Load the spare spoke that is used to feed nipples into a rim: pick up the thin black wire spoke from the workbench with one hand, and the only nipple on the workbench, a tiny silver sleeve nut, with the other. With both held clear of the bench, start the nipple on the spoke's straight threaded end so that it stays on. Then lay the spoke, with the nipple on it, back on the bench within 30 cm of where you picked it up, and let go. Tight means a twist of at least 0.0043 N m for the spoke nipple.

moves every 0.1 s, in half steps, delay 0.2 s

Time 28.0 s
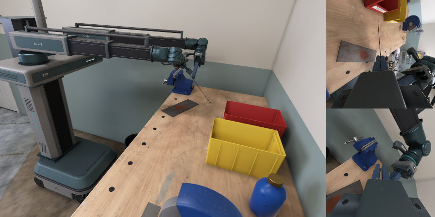C529 R534574513531543585572431508006e490546467 L545583497474558423484419444001e537546550

R500498496
R499498496
hold
hold
R499496498
hold
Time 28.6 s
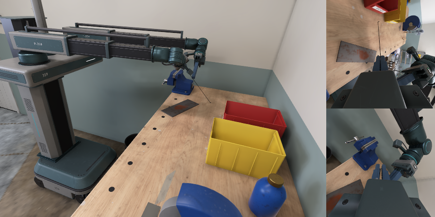C529 R534574513531543585573432509006e491546467 L546583497474558423484419444001e537546550

hold
R499494496500500500500 L496492501499500503500
R496488495504500499500 L494488500498498505500
R494482491507502497500 L493484498498494512500
R494476490509502494500 L490478497496490517500
R493470488510504494500 L490474495495488519500
R492468486513504495500 L489472494494486522500
R494466485513504495500 L491472493494486524500
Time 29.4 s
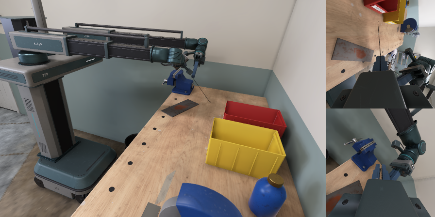C529 R533570511533536587570429503006e488546464 L544580496473553419497416446001e536546551

R496466484513506495500 L493472492494486524500
R496466484514506497500 L493470492494486524500
R496466484514506497500 L493470492494488524500
R498468484511508496500 L493472492494488522500
R500468483512508497500 L494472491494486522500
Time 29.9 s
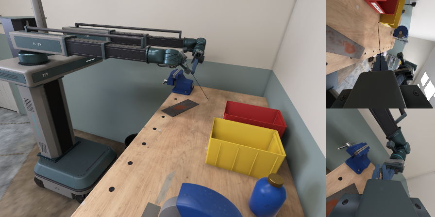C529 R532562508537525589568427492006e485546459 L543574493474544414520415451001e534546552

R500468483512508497500 L494472490494486524500
R502468482512508497500 L496472489494486524500
R503470481512510497500 L496472489494488524500
R503470481512510497500 L496474489494488524500
R503472481513510499500 L497474488494486524500
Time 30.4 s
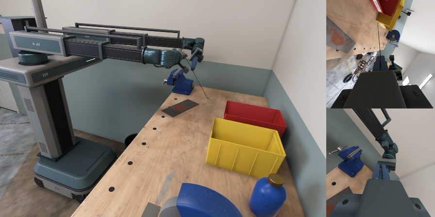C529 R532554503545512589564427477006e481546456 L542568490477534409546421460001e531546552

R505472481513510499500 L497474488494486524500
R507474480511512500500 L499476487494486524500
R507474480511512500500 L499478487496486523500
R507476480511512500500 L499478487496486523500
R507476480511512500500 L499478487496486523500
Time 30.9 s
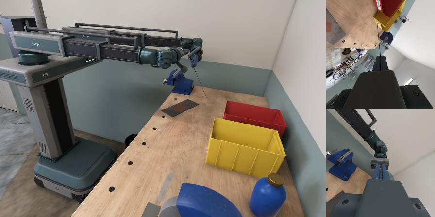C529 R534548498553502585561430463006e478546454 L542563486483526405567432470001e528546550

R510478481511512500500 L501478487494486524500
R510480481509512501500 L501480487496486523500
R510482481509514501500 L501482487496486523500
R510484481509514501500 L500482485495486521500
R510484481507512502500 L501484487495486521500
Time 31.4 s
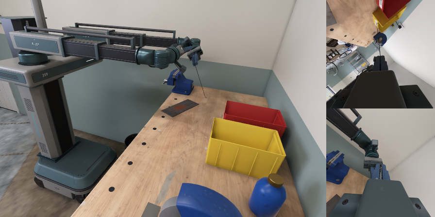C529 R537543493562494578556434450006e475546454 L543560481491520402584448482001e524546548

R510488481507510502500 L502488488497488519500
R507490484505510502500 L503488490498490516500
R504492488503508501500 L502490493496492512500
R503494492503506501500 L499490496497494508500
R502494495 L499492498498496505500
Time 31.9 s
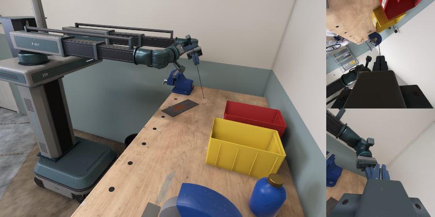C529 R539541490568490573553437442006e473546454 L544558478498518402592462491001e521546545

hold
hold
hold
R498496501500502500500
R496494501499504498500
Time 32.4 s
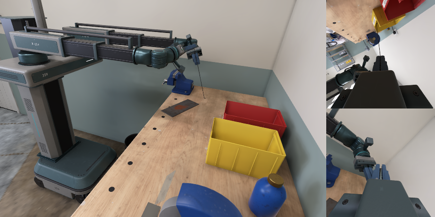C529 R540540489569490571552438441006e473546454 L544558477500517401593465494001e520546545

R495492504
R495492504501502497500
R497492503
hold
hold
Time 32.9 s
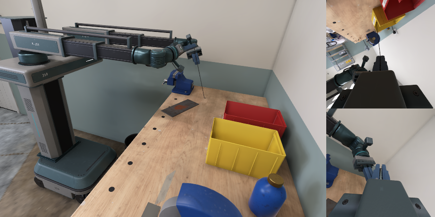C529 R540540489571489570549438439006e472546455 L544557478500517401593465494001e520546545

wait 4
R498496501
R498498501500498500518
hold
R497496499
R497496499500500500500
hold
